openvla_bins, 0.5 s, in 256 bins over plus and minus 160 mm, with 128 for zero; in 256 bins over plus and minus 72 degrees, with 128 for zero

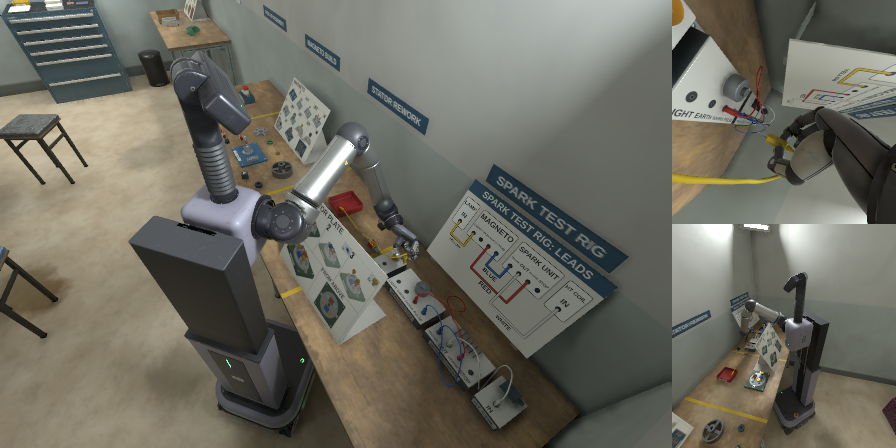R 223 117 1011, -18 95 -27, 98 14 -16, 2, tips 15 28 90, 16 47 91, 6 38 52, -9 37 46. Base. Camera 986, 3 -68 -73

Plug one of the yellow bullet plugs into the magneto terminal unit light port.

127 160 158 132 126 129 0 128 129 128 128 128 128 128 128 128 128 128 128 128 128 128
